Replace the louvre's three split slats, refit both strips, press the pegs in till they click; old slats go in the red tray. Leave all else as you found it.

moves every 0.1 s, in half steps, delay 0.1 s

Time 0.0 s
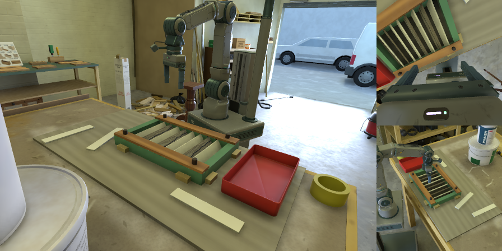C524 R485556486500600500445500584110e542478550

hold
B501500505
B504500518
B508500536
R501500498 B512501552
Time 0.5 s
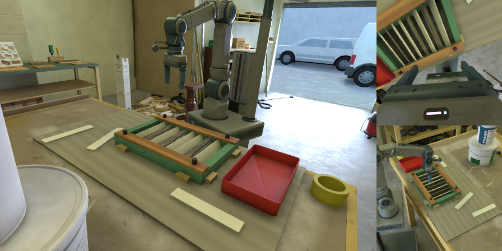C524 R488556482500600500441500581110e541478548

B514501562
R501500498 B515501567
B515501566
B515501561
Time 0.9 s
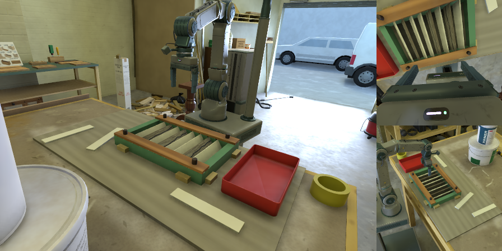C524 R500556466500600500427500568110e538478542

B512501551
B509500537
B504500520
R499500502
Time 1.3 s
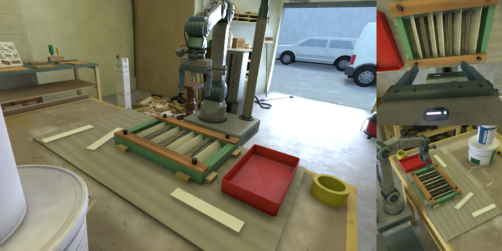C524 R508556458500600500419499559110e538478537

R496500503
hold
hold
hold
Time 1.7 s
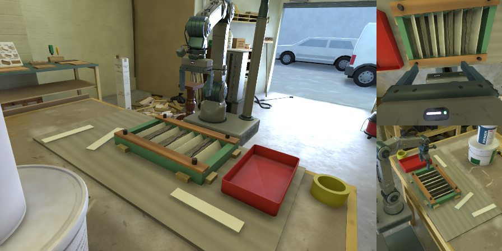C524 R508556458500600500419500559110e538478538

hold
R495504506500494500460
R489512513500486500460
R483520525500476500460
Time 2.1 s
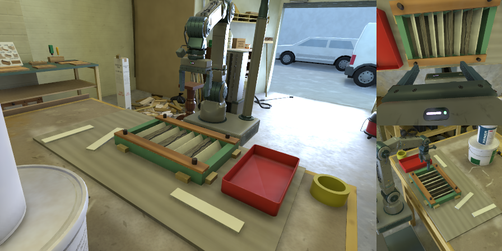C524 R506558459500600500416500555075e538478538

R477526533500468500463
R473528536500462500500
R472530538500462500500
R472530538500462500500
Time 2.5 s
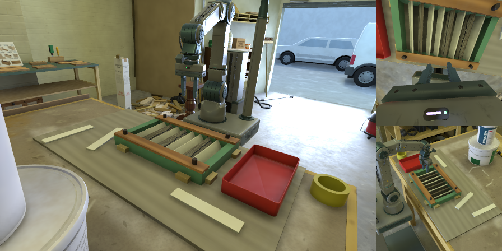C524 R501564467500600500405500531038e539478541

R472530538500462500500
R473530536500462500500
R473530536500462500500
R472530538500462500500
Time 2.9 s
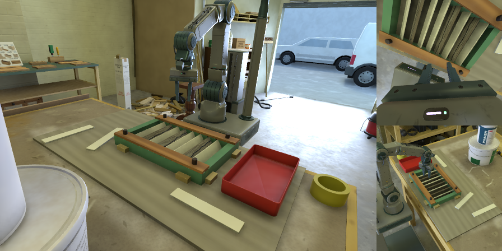C524 R495570475501600500400500503038e539478542

R472530538499464502500
R473530536501464503500
R473530536502462501500
R472530538500462500500
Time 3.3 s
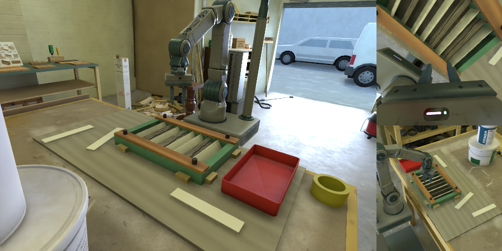C524 R489577482500600500403500475038e538478543

R472530538500462500500
R472530538500462500500
R473532536502462501500
R473530536502462501500
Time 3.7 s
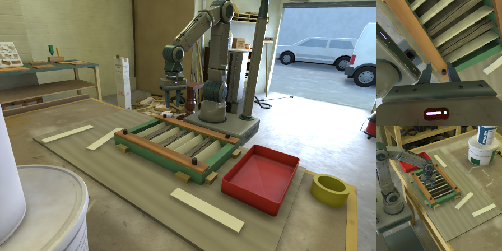C524 R483584490500600500414500448038e536478542

R472530538500462500500
R472530538499462502500
R473530536499464502500
R479532530500468500500
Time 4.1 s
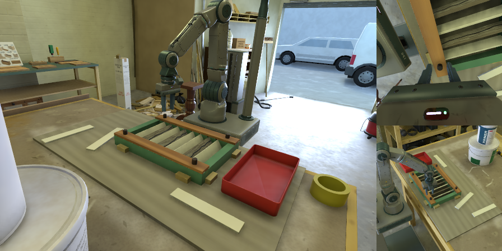C524 R477591498500600500432500426038e533479539

R484536523502476501500
R491538513502486501500
R496532504
R497520501
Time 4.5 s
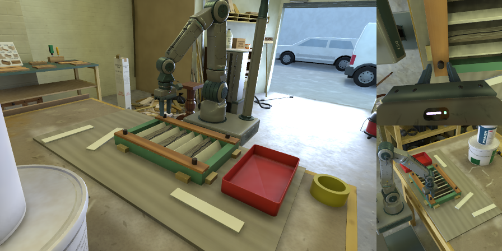C524 R475598501500600500442500419038e529479534

hold
hold
hold
R500500496498500499493
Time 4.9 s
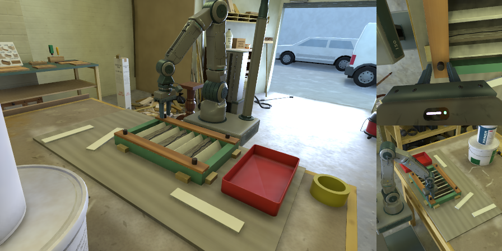C524 R475599502500600500441500419038e528479534

R501500494498500499462
R500500496
hold
hold
R503500499
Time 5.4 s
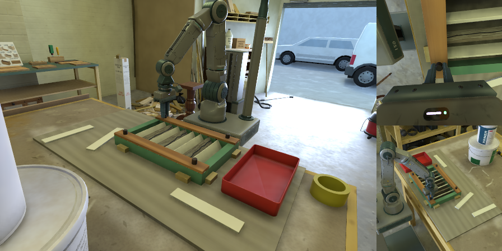C524 R475599501500600500441500419016e528479533

R503494499
R503486499
R501472498
R501460498
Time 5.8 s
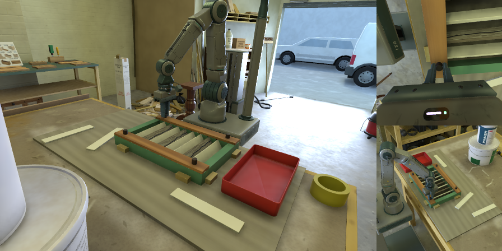C524 R475597501500600500441500419016e529479535

R501462498
R501474498
R500486500
hold
